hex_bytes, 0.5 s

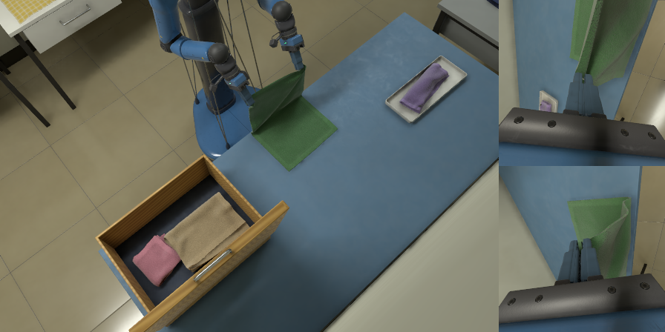R -94 1373 937, 45 78 -43, -49 62 60, 7. L 105 1374 1099, 29 77 -57, -49 63 60, 3. Base. Camera 2425, -6 90 43, 100 7 0

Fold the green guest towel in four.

7FB8EB7F080F807809ED98038F37F27FB7FA7ECFFA800800800
